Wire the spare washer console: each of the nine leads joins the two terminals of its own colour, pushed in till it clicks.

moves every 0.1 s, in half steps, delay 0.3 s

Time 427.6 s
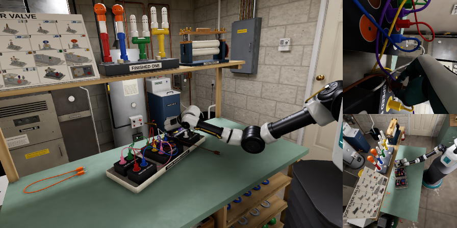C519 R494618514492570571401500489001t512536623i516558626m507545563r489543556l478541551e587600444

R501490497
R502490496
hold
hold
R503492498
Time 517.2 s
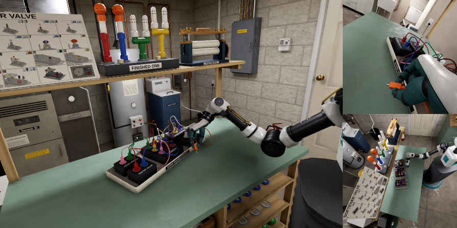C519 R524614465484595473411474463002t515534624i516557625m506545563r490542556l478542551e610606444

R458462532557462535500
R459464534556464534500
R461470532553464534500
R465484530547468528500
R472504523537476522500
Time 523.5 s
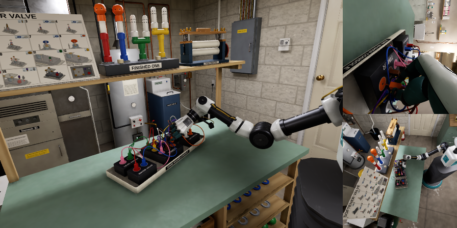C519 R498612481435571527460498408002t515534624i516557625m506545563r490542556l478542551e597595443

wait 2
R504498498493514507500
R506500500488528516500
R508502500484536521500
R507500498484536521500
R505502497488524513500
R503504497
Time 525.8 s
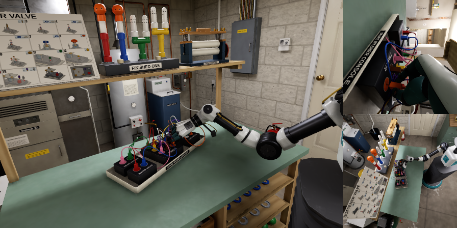C519 R499614481439569539439489422002t515534624i516557625m506545563r490542556l478542551e602605436

hold
hold
hold
Rt504523491i504479492m500500501l500500501
Rt505533484i506470484
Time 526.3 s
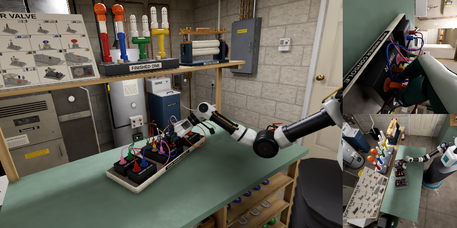C519 R498615481445572542438498422002t515534624i516557625m506545563r490542556l478542551e597601435

R500506500t506533484i507469484
R500510500t506533484i507467483r500501500
R501514501i507467482m500500499l500500499
R501514501
R504518501
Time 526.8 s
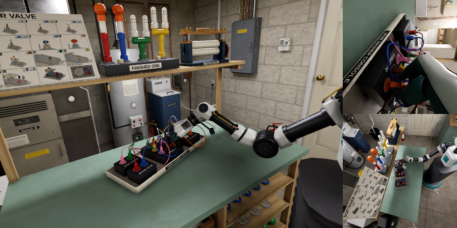C519 R498615481445572542438498422001t515536623i516558626m506545564r490542556l478542552e597601435

R504522501
R504524504
R504526504
R503530505
R503532505t505532485i507465481
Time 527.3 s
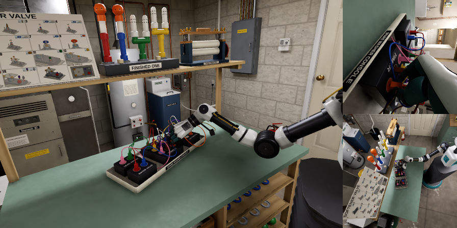C519 R498616481444572542438498421000t514536623i516558626m506545563r490543556l478542551e598602435

hold
hold
hold
R500516503
R500506500
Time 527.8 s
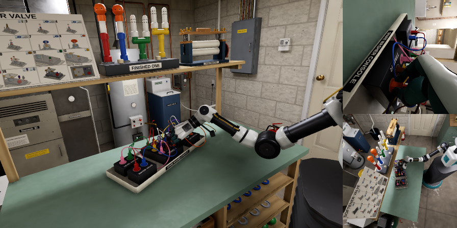C519 R499618481444571542438497422000t513537623i516559626m506545563r490543556l478542551e598602435

R500498497
R500490497
hold
hold
hold
Rt505529487i506468484m500500501l500500501
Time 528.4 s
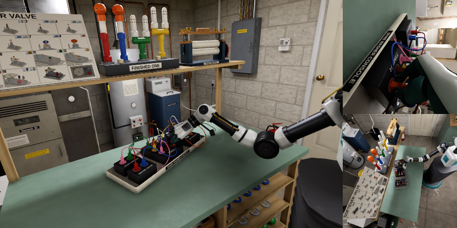C519 R499617481445573541438498422000t514536623i516558626m506545563r490543556l478542551e598602435

Rt503514495i503483493m500499505r500498504l501499504
Rt501496500i500503499m500499510r500496506l501498506
Rt501490501i499510500m500500506r500498505l501498506
Rt500489501i498511500m500500503
Ri498509500m500500502r500500502l501499503
Rt500497500i499502499m500499503r500500502l500500502
R500496497i500499500m500500502r500500502
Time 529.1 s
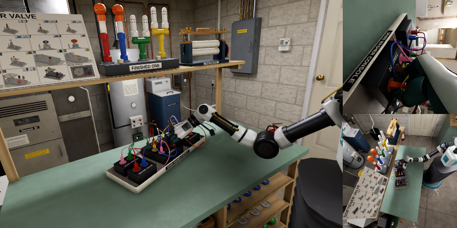C519 R499617481445572542438498422005t515532624i516562625m506544571r490540562l478540556e598602435

Rm500500502r500500502l500500501
Rr500500502
hold
hold
R505492494
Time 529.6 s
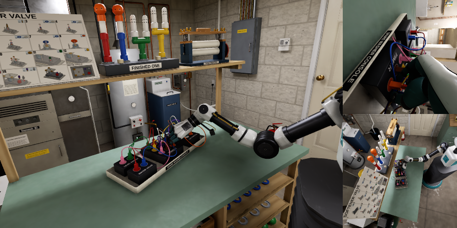C519 R499617481445572542438498422016t515525624i515569626m506543574r490540565l478539560e598602435

R512484489
R522470482
R531456474
R538440475501500501500
R543426485500500503500
R544414505500498506500
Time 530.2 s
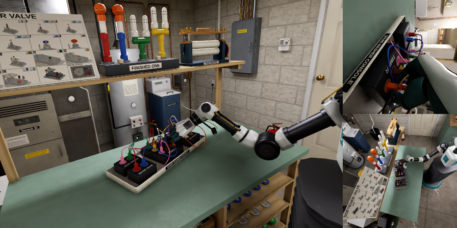C519 R501613479445572542438498422016t515525624i515569626m506543574r490540566l479539560e599603434

R545406524502496507500
R542398537502494510500
R539396543502492510500
R536402540503492508500
R530418532503494505500
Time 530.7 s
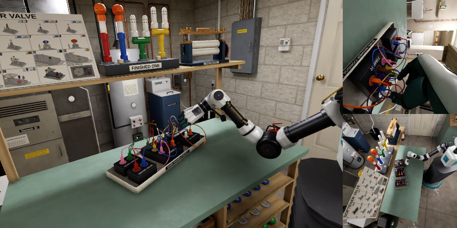C519 R512594480441569542439497421016t515525624i515569626m506543574r490540566l479539560e603604438

R521444519502496504500
R510472506
hold
hold
hold
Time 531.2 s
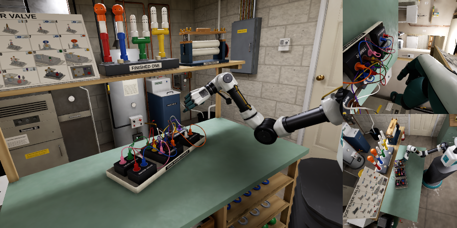C519 R519575488435565540444495417016t515525624i515569626m506543574r490540566l479539560e607595453

R521502500
R545508500
R572514503
R582516504
R578516503
R561512501
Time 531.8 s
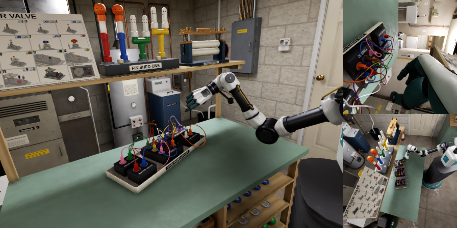C519 R522576488435565540444495418016t515525624i515569626m506543574r490540566l479539560e611597456

R535508497
hold
hold
hold
hold
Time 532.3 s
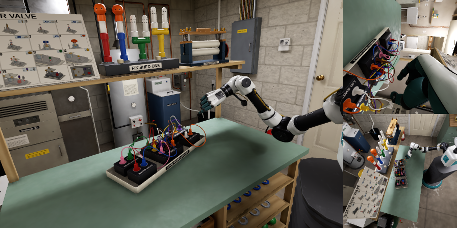C519 R539580490435565540444495418016t515525624i515569626m506543574r490540566l479539560e634599464

hold
hold
R501494499
hold
hold
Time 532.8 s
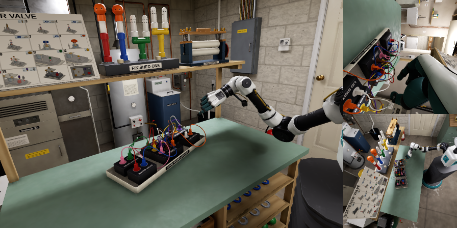C519 R539580489435565540444494417016t515525624i515569626m506543574r490540566l479539560e634599464

hold
hold
hold
hold
hold
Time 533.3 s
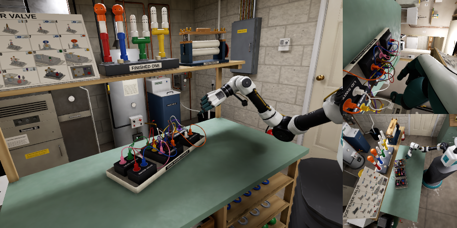C519 R539580490435565540444494417016t515525624i515569626m506543574r490540566l479539560e634599465

hold
hold
hold
hold
hold
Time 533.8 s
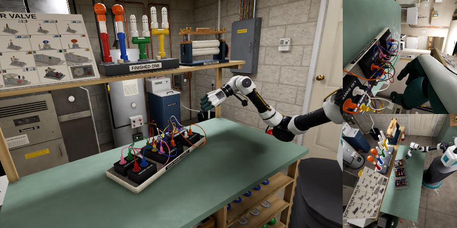C519 R539580490435565540444494417016t515525624i515569626m506543574r490540566l479539560e634599465

done
